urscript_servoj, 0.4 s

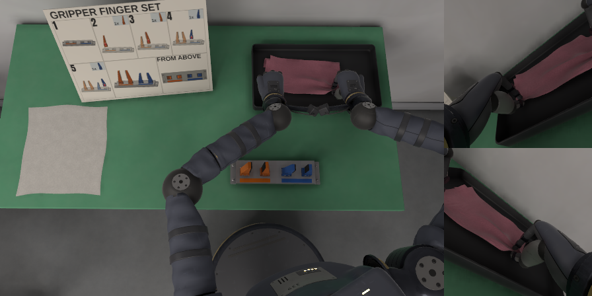R joints 83 66 -103 111 24 -59 88, 591 -346 24, 26 -8 -96, 92 -28 27, 0, tips 15 31 124, 17 47 124, 6 45 64, -10 42 57, -22 42 52. L joints 78 -3 -94 68 29 -57 74, 649 -155 24, 27 -8 -96, -92 28 -28, 0, tips 15 -40 125, 17 -55 126, 7 -45 64, -10 -43 57, -22 -41 52. Torso joints 596. Base. Camera 260 137 1040, 24 -8 -97, -30 -95 0
servoj([1.4530, 1.1479, -1.7902, 1.9356, 0.4215, -1.0377, 1.5393]) # right
rq_move(255) # right
set_thumb([0.015, 0.031, 0.124]) # right
set_index([0.017, 0.047, 0.124]) # right
set_middle([0.006, 0.045, 0.064]) # right
set_ring([-0.010, 0.042, 0.057]) # right
set_little([-0.022, 0.042, 0.052]) # right
servoj([1.3652, -0.0447, -1.6482, 1.1930, 0.5093, -1.0032, 1.2919]) # left
rq_move(255) # left
set_thumb([0.015, -0.040, 0.125]) # left
set_index([0.017, -0.055, 0.126]) # left
set_middle([0.007, -0.045, 0.064]) # left
set_ring([-0.010, -0.043, 0.057]) # left
set_little([-0.022, -0.041, 0.052]) # left
set_torso([0.596])
set_base([0.000, 0.000, 0.0000])

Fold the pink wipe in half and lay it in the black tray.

servoj([1.4494, 1.1556, -1.7891, 1.9524, 0.4155, -1.0461, 1.5440]) # right
rq_move(228) # right
set_thumb([0.015, 0.028, 0.124]) # right
set_index([0.014, 0.067, 0.126]) # right
set_middle([0.006, 0.044, 0.071]) # right
set_ring([-0.010, 0.040, 0.064]) # right
set_little([-0.022, 0.041, 0.056]) # right
servoj([1.3636, -0.0363, -1.6477, 1.2140, 0.5038, -1.0143, 1.2992]) # left
rq_move(233) # left
set_thumb([0.015, -0.028, 0.124]) # left
set_index([0.015, -0.066, 0.125]) # left
set_middle([0.007, -0.042, 0.072]) # left
set_ring([-0.010, -0.041, 0.062]) # left
set_little([-0.022, -0.040, 0.056]) # left
set_base([0.000, 0.000, -0.0003])
